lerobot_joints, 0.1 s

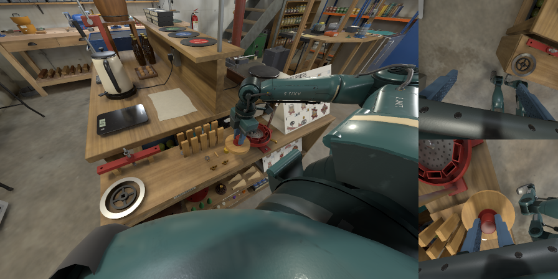R joints 107 84 -117 122 -94 80 -40, 348 -371 149, 1 1 -100, -98 22 0, 25. L joints 132 49 -115 80 -65 103 -152, 482 332 408, 0 0 -100, 0 -100 0, 110. Torso joints 367. Base. Head -35 46. Camera 95 -46 556, 56 -40 -72, -58 -82 0
{"right_j1.pos": 107.0, "right_j2.pos": 84.2, "right_j3.pos": -117.1, "right_j4.pos": 121.7, "right_j5.pos": -93.9, "right_j6.pos": 79.9, "right_j7.pos": -40.0, "right_grip.pos": 23, "left_j1.pos": 132.2, "left_j2.pos": 49.1, "left_j3.pos": -115.1, "left_j4.pos": 79.9, "left_j5.pos": -65.2, "left_j6.pos": 102.7, "left_j7.pos": -152.3, "left_grip.pos": 100, "t1.pos": 367.4, "forward.pos": 0.0, "left.pos": 0.0, "turn_left.pos": 0.0, "pan.pos": -35.2, "tilt.pos": 46.3}

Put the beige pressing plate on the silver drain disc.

{"right_j1.pos": 106.3, "right_j2.pos": 90.9, "right_j3.pos": -115.1, "right_j4.pos": 114.8, "right_j5.pos": -94.0, "right_j6.pos": 82.0, "right_j7.pos": -52.2, "right_grip.pos": 1, "left_j1.pos": 132.2, "left_j2.pos": 49.1, "left_j3.pos": -115.1, "left_j4.pos": 79.9, "left_j5.pos": -65.2, "left_j6.pos": 102.7, "left_j7.pos": -152.3, "left_grip.pos": 100, "t1.pos": 367.4, "forward.pos": -0.3, "left.pos": -0.2, "turn_left.pos": 0.0, "pan.pos": -35.2, "tilt.pos": 46.3}
